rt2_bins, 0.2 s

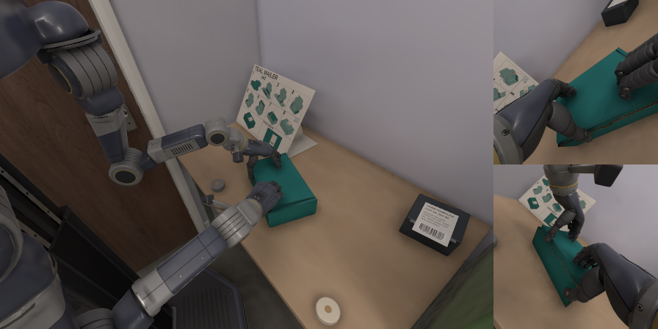R 416 75 90, 18 36 -92, 68 63 38, 58, tips 15 10 124, 21 83 125, 4 84 125, -13 84 122, -27 86 109. L 457 203 96, 8 1 -100, -99 -9 -8, 90, tips 16 7 124, 21 -99 126, 4 -96 127, -13 -104 122, -28 -102 104. Base. Camera 330 -366 649, 9 74 -66, 97 -22 -12

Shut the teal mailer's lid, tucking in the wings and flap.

0 126 127 117 128 128 128 102 128 128 128 128 128 128 129 127 128 128 128 128 128 128 128 122 130 137 128 128 128 2 128 130 128 128 125 127 128 124 127 128 128 128 128 128 128 128 128 128
